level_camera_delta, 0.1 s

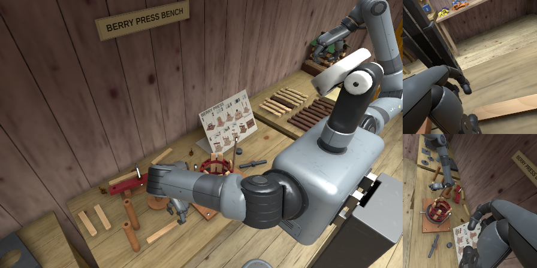R 483 414 909, 0 100 1, -100 0 -5, 16, tips 17 24 107, 26 69 109, 6 44 75, -13 41 67. L -130 1003 569, -20 97 -17, -77 -5 64, 22, tips 17 -20 108, 26 -73 109, 6 -44 75, -13 -40 67. Base. Camera 1057, -1 66 75, 100 1 0

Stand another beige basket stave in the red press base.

R500500500500500500501t500500500i500500500m500500500r500500499 L500521500500500500499t500500500i499499500m500500500r500500500 B500500500
